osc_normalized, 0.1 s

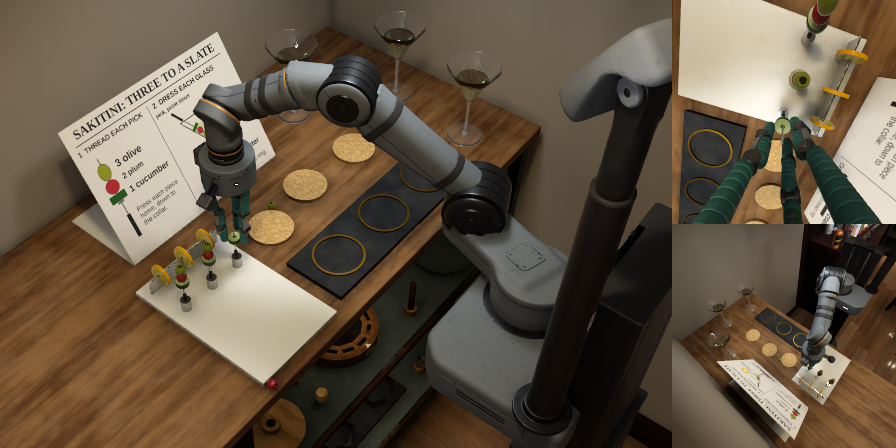R 610 134 98, -2 0 -100, 50 87 -1, 28. Camera -268 945 1369, 42 -54 -73, -78 -62 1

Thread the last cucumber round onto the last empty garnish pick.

[0.000, 0.000, 0.000, 0.000, 0.000, 0.000, 0.39]
